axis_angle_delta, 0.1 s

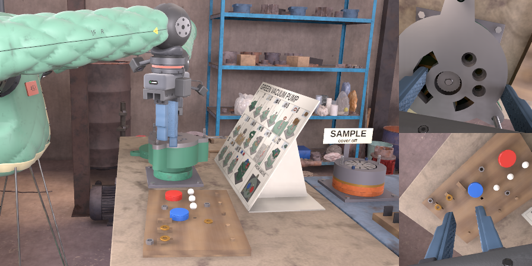R 541 -504 204, 0 0 -100, 50 87 0, 28. L 568 -211 123, 0 0 -100, 1 -100 0, 98. Camera 508 -1324 389, 12 97 -22, 99 -11 3

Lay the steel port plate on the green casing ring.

right position: -0.1 0.0 0.0
left position: 0.0 0.0 0.0; rotation: 0.91 0.40 0.03 0.1; gripper: 11.0
